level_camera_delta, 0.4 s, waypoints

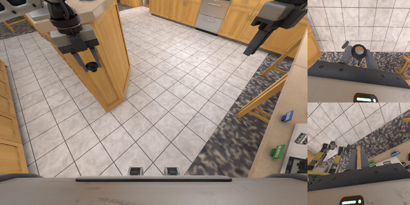R 330 180 347, 0 100 0, 90 0 44, 12. L -239 240 347, 0 100 0, 85 0 53, 40. Base. Head 0 54. Camera 1292, 0 81 58, 100 0 0

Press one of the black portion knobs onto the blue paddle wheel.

R501501501500500500500 L501500502500500500490 B553497437
